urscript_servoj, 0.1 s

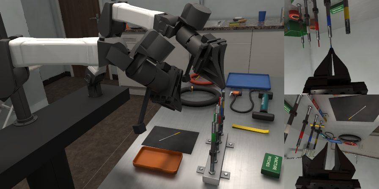R joints 34 52 44 38 63 -33, 549 90 149, 29 73 -62, -95 26 -14, 20. L joints 10 35 67 16 74 -9, 657 155 207, 78 -42 -46, 48 88 0, 2. Camera 773 -459 449, -47 79 -39, 87 48 -8
servoj([0.5858, 0.9036, 0.7636, 0.6646, 1.1048, -0.5800]) # right
rq_move(188) # right
servoj([0.1698, 0.6151, 1.1780, 0.2802, 1.2848, -0.1571]) # left
rq_move(250) # left

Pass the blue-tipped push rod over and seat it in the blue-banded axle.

servoj([0.1702, 0.6150, 1.2323, 0.2243, 1.2862, -0.1565]) # left
rq_move(255) # left
